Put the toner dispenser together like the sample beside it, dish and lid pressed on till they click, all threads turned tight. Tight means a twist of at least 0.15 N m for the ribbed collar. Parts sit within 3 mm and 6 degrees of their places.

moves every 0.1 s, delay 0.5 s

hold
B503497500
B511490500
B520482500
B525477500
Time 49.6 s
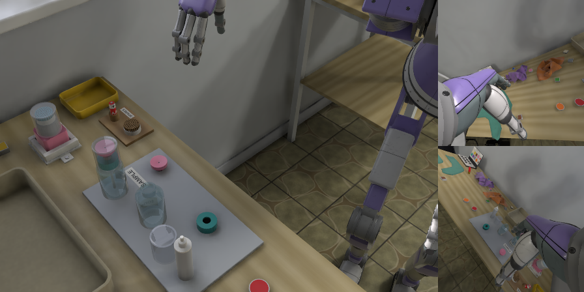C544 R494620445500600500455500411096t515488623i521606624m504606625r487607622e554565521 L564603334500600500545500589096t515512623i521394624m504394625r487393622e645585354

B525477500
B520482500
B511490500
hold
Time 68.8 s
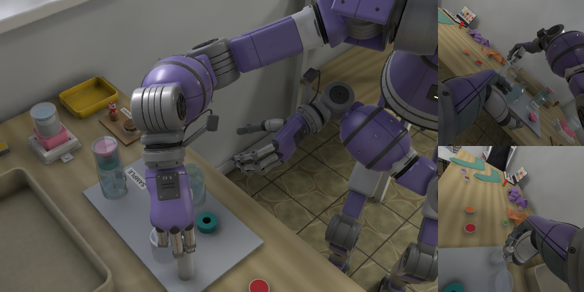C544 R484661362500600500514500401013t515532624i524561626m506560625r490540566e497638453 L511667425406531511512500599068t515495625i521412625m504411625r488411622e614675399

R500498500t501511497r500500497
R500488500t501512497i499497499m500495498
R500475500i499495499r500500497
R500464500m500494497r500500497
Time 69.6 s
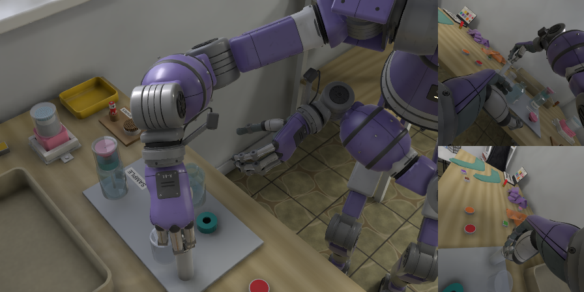C544 R484657362500600500514500401007t515535624i524557625m506557626r490540563e496636451 L511667425406531511512500599068t515495625i521412625m504411625r488411622e614675399

R500486532500487500500r500501497
R500490541501484500500t502513496m499493497
R500492545501482500500t502514496i498494498
R500494546501482500500r500501499
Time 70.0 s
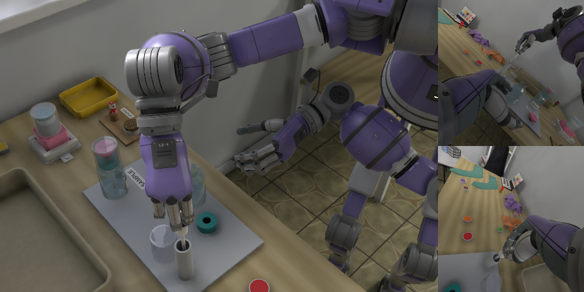C544 R485641363500600499516499401007t515535624i524556625m507557625r490540560e495630448 L511667425406531511512500599068t515495625i521412625m504411625r488411622e614675399

R501496545500482500500t501514495r500502499
R501498544500482499500m500492497e500490534
R500500541501484499500
R500502533501487500500
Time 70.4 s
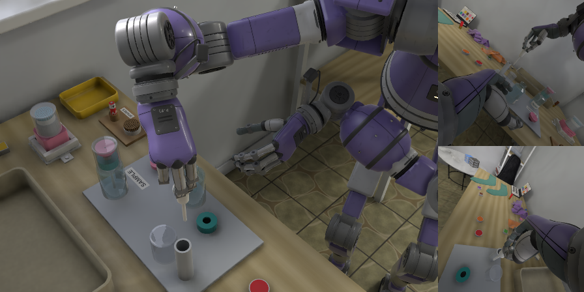C544 R485635377499600500535500406007t515535624i524556625m506557625r490541557e493627458 L511667425406531511512500599068t515495625i521412625m504411625r488411622e614675399

R501505522501491500500
R500505513501494499500
R500504506
R500503502500499500500
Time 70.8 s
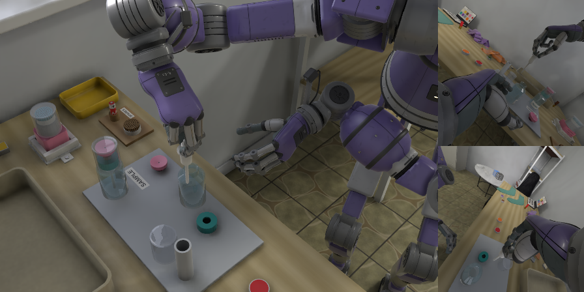C544 R486634396499600499558500419006t515535624i524556626m506557625r490543556e494623473 L511667425406531511512500599068t515495625i521412625m504411625r488411622e614674399

hold
hold
hold
R500505500
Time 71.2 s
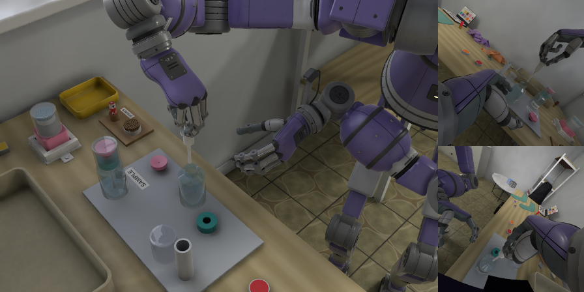C544 R486635405500600500568500427006t516535624i524556626m506557626r490543556e494621478 L511667425406531511512500599068t515495625i521412625m504411625r488411622e614674399

R500512500
R500522500
R500529500
R500532500
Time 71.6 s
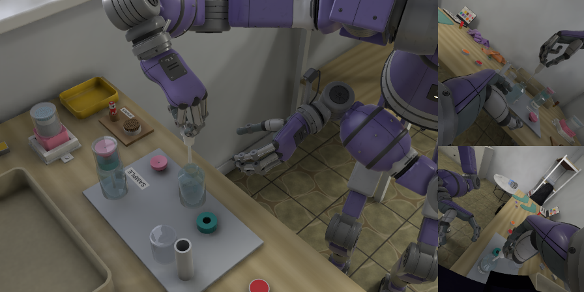C544 R486636405500600500568500427006t516535624i524556626m506557626r490543556e494621479 L511667425406531511512500599068t515495625i521412625m504411625r488411622e614674399

R500532500e502495510
R500526500
R500521500
R499517500
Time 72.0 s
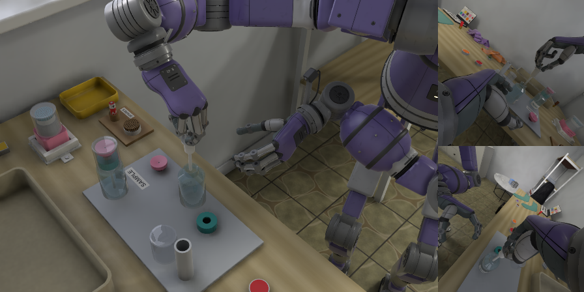C544 R486644405500600500568500427006t515535624i524556626m506557626r490543556e495621483 L511667425406531511512500599068t515495625i521412625m504411625r488411622e614674399

R499515500
R500509500
hold
hold
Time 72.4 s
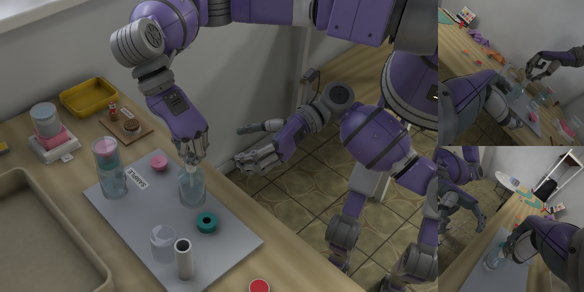C544 R486656405500600500568500427006t515535624i524556626m506557626r490543556e496620486 L511667425406531511512500599068t515495625i521412625m504411625r488411622e614675399

hold
R500500500t501507498i499497499m500496498
Rt500501500i500499500m500499500
R500499500t500499500i500501500m500501500
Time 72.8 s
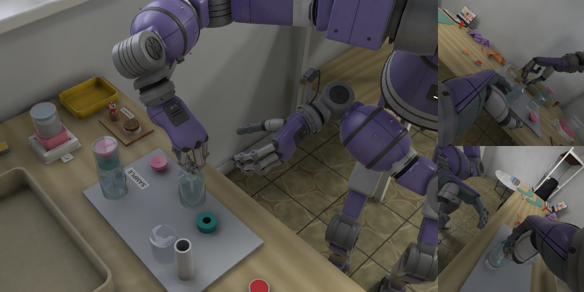C544 R486660405500600500568500427007t515535624i524556626m506557625r490543556e497620487 L511667425406531511512500599068t515495625i521412625m504411625r488411622e614675399

Rt500499500i500502500m500502500
Rt500498500i500503500m500503500
R500498500t500501500i500499500m500499500
R500488500500499500500t500496500i500505500m500505500r500499501
R500478499500497500500t500491500i500511500m500510500r500498505
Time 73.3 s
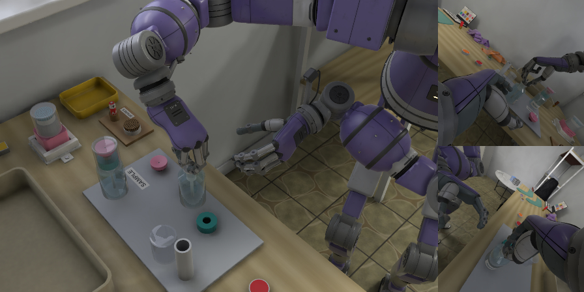C544 R486659405500600500568500427009t516533625i524557626m506557626r490543556e497620486 L511667425406531511512500599068t515495625i521412625m504411625r488411622e614675399

R503477494500492500500t500485500i500516500m500516500r500497506
R506484488500488500500t500484500i500517500m500516500r500498507
R509497480501484500500t500490500r500499506
R511510477501482500500
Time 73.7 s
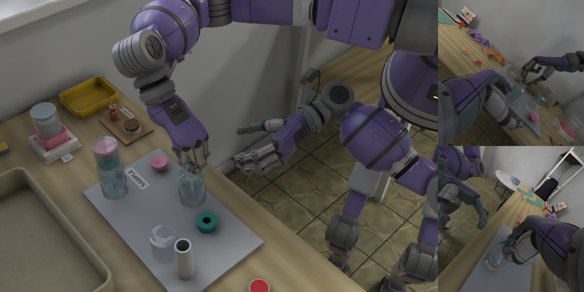C544 R486657405500600500569500427012t515532625i524559626m506559626r490543556e496620486 L511667425406531511512500599068t515495625i521412625m504411625r488411622e614675399

R511519477500481500500
R510524481500482500500e502511472
R508528485500482500500e502506477
R506530488500481500500e502504481
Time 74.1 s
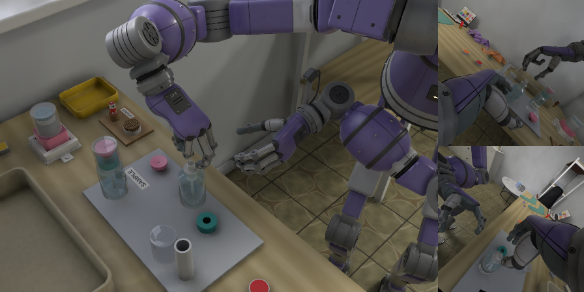C544 R488651400500600500579500439047t515516625i524578626m506577626r490540564e495628474 L511667425406531511512500599068t515495625i521412625m504411625r488411622e614675399

R504531491500481500500e502504482
R503530494500483500500e502503485
R502527496500485500500e502501488
R501520498500489500500e502501491
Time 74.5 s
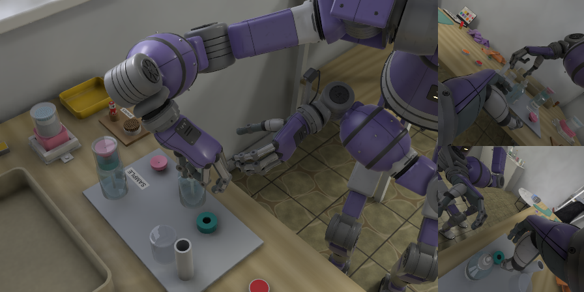C544 R492661392500600500593500464050t515514625i524580626m506579626r490540566e495634460 L511667425406531511512500599068t515495625i521412625m504411625r488411622e614674399

R500513500500493500500
R500507500500496500500
R500503500
hold
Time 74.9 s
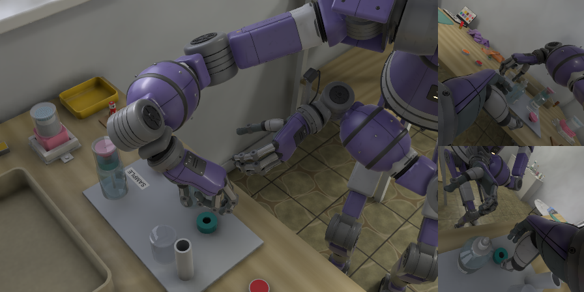C544 R494674389500600500599500489050t515514625i524580626m506579626r490540566e496635453 L511667425406531511512500599068t515495625i521412625m504411625r488411622e614674399

R500500500
hold
R500501500
R500505500
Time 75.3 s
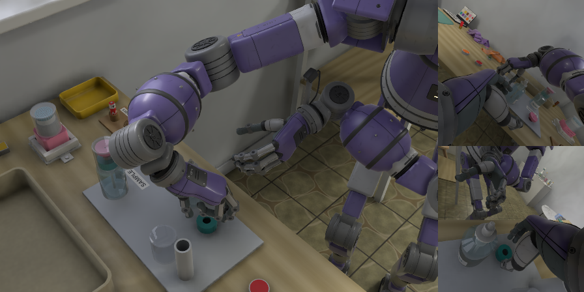C544 R494677389500600501600500496050t515514625i524580626m506579626r490540566e496636451 L511667425406531511512500599068t515495625i521412625m504411625r488411622e614674399

R500510501t500505500i500497500m500496500
R500511501t500507500i500494500m500494500
R500511500
R500509500t500505500i500493500m500494500
R500506500t500505500i500493500m500494500
R499503500t500505500i500493500m500497500
Rt500506499i500496499m500497499
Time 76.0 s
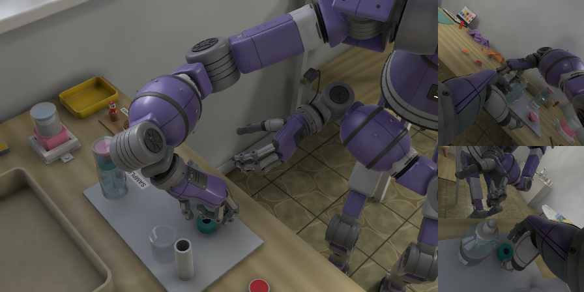C544 R494680389500600501600500496046t515516625i524578626m506577626r490540566e497637452 L511667425406531511512500599068t515495625i521412625m504411625r488411622e614674399

Rt501520494i499491497m500491496r500500498
Rt503532489i498485495m499486494r500500497
Rt504535487i498483495m499484494
Rt503526492i498487497m499488496r500500497
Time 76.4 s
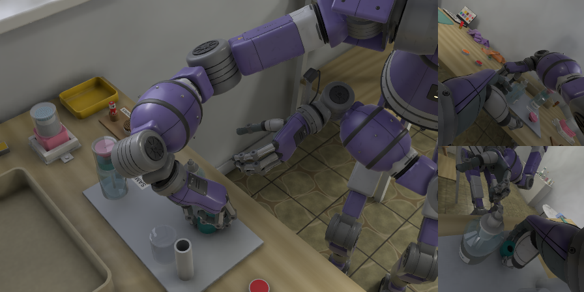C544 R494683389500600500600500496035t515521625i524571626m506571626r490540566e497638451 L511667425406531511512500599068t515495625i521412625m504411625r488411622e614674399

R500498500500499500500t503523493i498489497m500489496r500500497
R500488501500497500500
R500475501499495501500i498488497r500500497e495486500 L499500498
R498461505499492501500e491474501 L494501488e503502499
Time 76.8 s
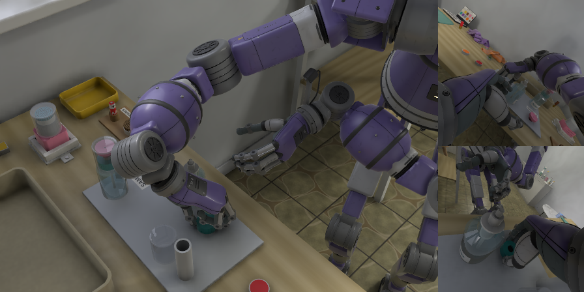C544 R493684389500600501600500496032t515523624i524569625m506570625r490540563e497638451 L511667425406531511512500599068t515495625i521412625m504411625r488411622e614674399

R495453510500490500500e490468501 L488503475e504501493
R492451515500488500500t502524493r500501498e491465503 L484505462e502496483
R491453519500488500500t502527492i499486497m500487496e493465506 L481504457500501501500e500492478
R490461521500489500500t502530490i498485496m500486495e494463511 L483504465e498492483
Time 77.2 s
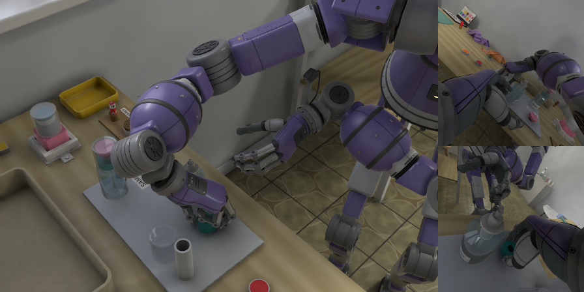C544 R493680389500600500600500499032t516523624i524570625m506570625r490540560e496636451 L511667425406531511512500599068t515495625i521412625m504411625r488411622e614674399

R489467524500490500500t502528491r500501499e496459514 L486504476e496494490
R490482522501492499500t502523493i498488496m499489496e498470513 L490504488
R492497517501494499500r500501499e500486511 L492503495
R495506509500496500500i499488497r500501499 L495502499
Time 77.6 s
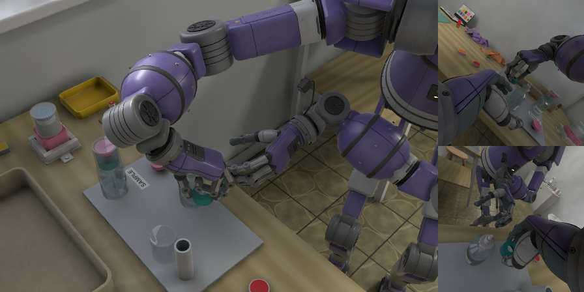C544 R491661394499600499599501515032t516523624i524570625m506570625r490541558e493622453 L505669413406531511512500599068t515495625i521412625m504411625r488411622e614673393

R498507503500498500500
R499505501
R500502500
hold
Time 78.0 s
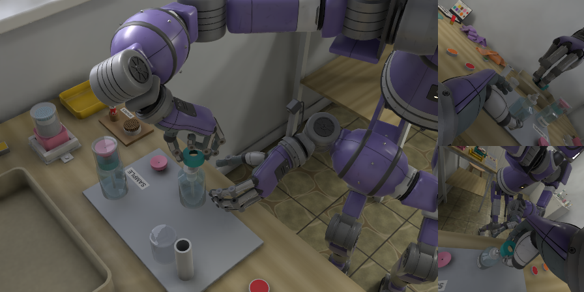C544 R487649403500600499596500528032t515523624i524569625m506570625r490542556e492609459 L499671404405530512513500599068t515495625i521412625m504411625r488411622e613671391

hold
R499505500 L495503500
R498511500 L490506500
R499517501 L486508501
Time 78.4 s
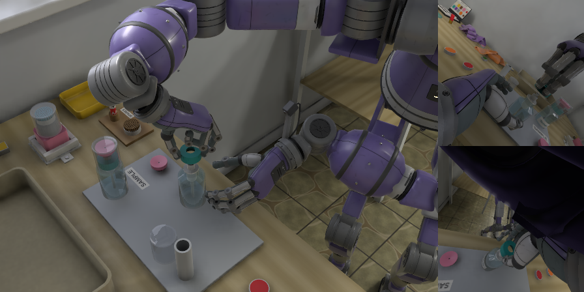C544 R486652405500600499595500531032t515523624i524569625m506570625r490543555e492610460 L498671403405530512513500599068t515495625i521412625m504411625r488411622e612671391

R500519500 L484508502501500499500
R500514500 L484508501
R500507500 L485508501t500498500i500503500m500503500r500503500
R500504501 L489506501t500496500i500505500m500505500r500505500
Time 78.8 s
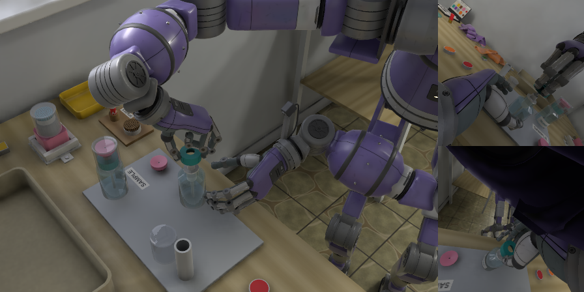C544 R486654405500600500595500531032t515523624i524569625m506570625r490543555e492610460 L496672404405530512513500599068t515495625i521412625m504411625r488411622e611670392

R500503501 L493504501t500495500i500505500m500505500r500505500
Rt503525492m500488496 Li500505500m500505500r500505500
Rt504529491i498486496m500487496 Lt500496500i500505500m500505500r500505500
Rt504532489i497484495m500485495 Lt500496500i500505500m500505500r500505500
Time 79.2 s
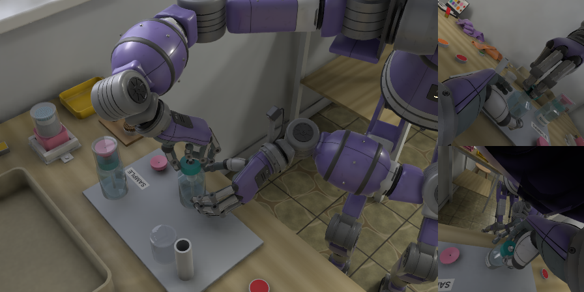C544 R486660405500600500595500531032t515523624i524569625m506570625r490543555e492612460 L489676404406531512513500599067t515494625i521412625m504412625r488412622e606668396

Rt504533488i497483495m500484494 Lt500496500i500505500m500505500r500505500
Lt500501500i500505500m500505500r500505500
R500501500500502500500t504529490i498486496m500487495 Li500501500m500502500r500505500
R500501500500513500500t503523493i499488497m500489496 Lt501487498i500506499m500503499r500504500
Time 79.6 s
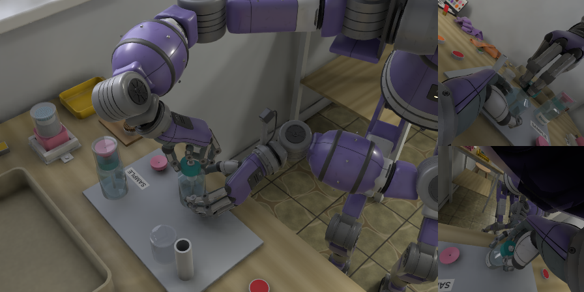C544 R486660405500600500595500531032t515523624i524569625m506570625r490543555e492612460 L488677405406531512513499599056t515489625i521419625m504418625r488418622e605667398

R500501500500527500500 Lt502473495i500513497m500506498r500503500
R500501501500540500500t502525493i499487497m500488496 Lt503464491i499519496m500510497
R500502501500548500500t503529491i498485496m500487495 Lr500506499
R500502501500552501500t503532489i498484495m499485494 L500500500t503465491i499521495m500513497
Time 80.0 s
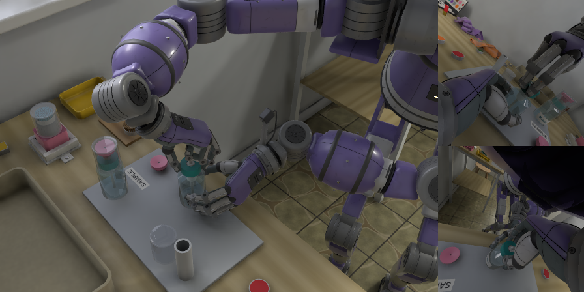C544 R486661405500600500595500530032t515523624i523569625m506570625r490543555e492612460 L488677404406531512512499599051t515489625i521423625m504423626r488424622e605667398

R500502501500552500500t504533488i497483495m499484494
R500502500499552500500
R500502500499553500500 Lm501512497
R500502501500552500500e516496539 Le499500500
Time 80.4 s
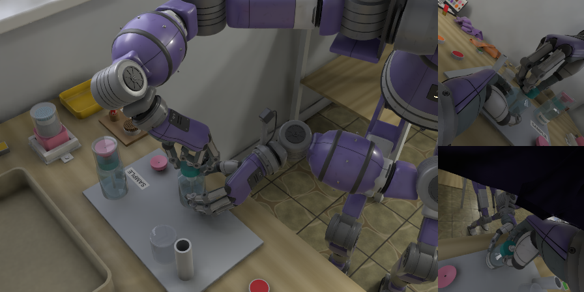C544 R486661405500600500597501477032t515523624i524569625m507570625r490543555e492613472 L487677405406531512513500599047t515485624i521424625m504423625r488425622e605667398

R500502500500550500500
R500502500499547500500
R500502500499545500500
R500502500500544500500
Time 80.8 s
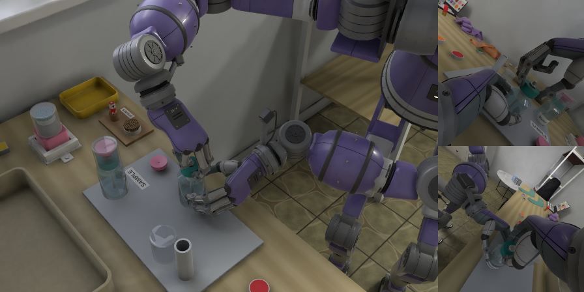C544 R486661405499600501554501416031t515523624i523569625m506570625r490543555e498610491 L487677405406531512513500599047t515486624i520424625m504424625r487426622e605667398

R500502500500544500500
R501502500500547500500
R500502499501549500500
R500502499501552501500
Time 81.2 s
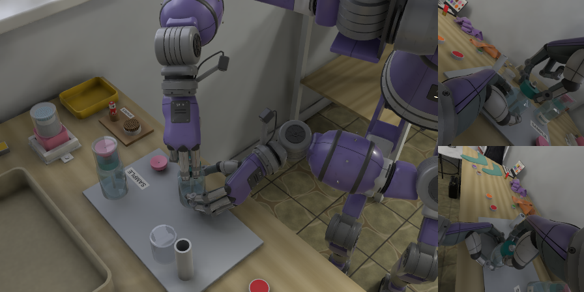C544 R486661405500600500486500401031t515523624i523569625m506570625r490543555e503609502 L487677405406531512513500599047t515486624i521425625m504424625r487426622e605667398

R500502499501553501500
R500502500501551501500
R500502500501544500500e486506456
R500502500501532500500
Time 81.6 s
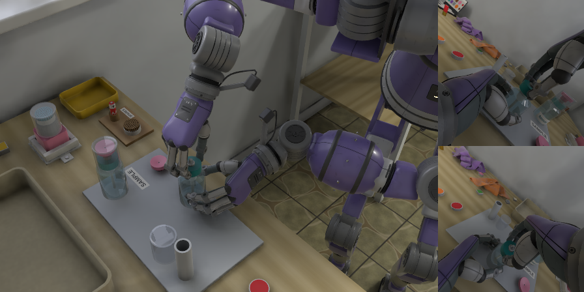C544 R486661405501600500427501431031t515523624i523569625m506570625r490543555e501609498 L488677405406531512513500599047t515486624i521425625m504424625r487426622e605667398

R500501500501517501500
R500501500501506500500
hold
hold
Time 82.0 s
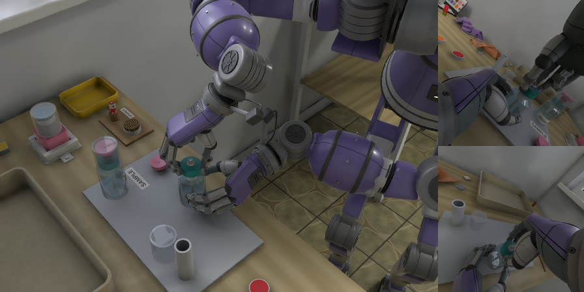C544 R486662405501600499400501497031t515523624i523569625m506570625r490543555e494612480 L488677405406531512513500599047t515486624i521425625m504424625r487427622e605667398

Rt502522494i499489497m500490497
Rt500505499i500497499m500497499
Rt500499500i500501500m500501500
Rt500499500i500501500m500501500
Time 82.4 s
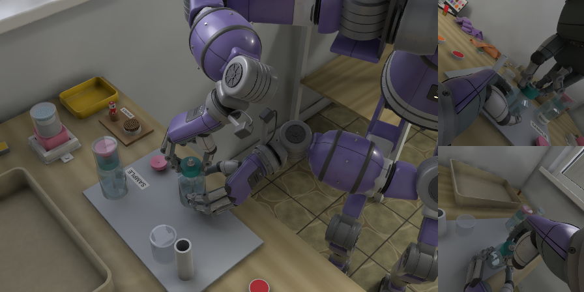C544 R486662405500600500401500512032t515523624i523569625m506570625r490543555e493613476 L488677405406531512513500599047t515486624i521425625m504424625r487427622e605667397

Rt500499500i499502500m500502500
R500501500500497500500t500498500i500502500m500502500
R500501500500486500500t500495500i500506500m500506500r500499503
R500500500500473500500t500496500r500499505
R500500501500461500500t500498500i500503500m500502500r500499506
R500500501500452500500r500499506
R500500501500449500500r500499505 Lt501464490m500510497r501506499
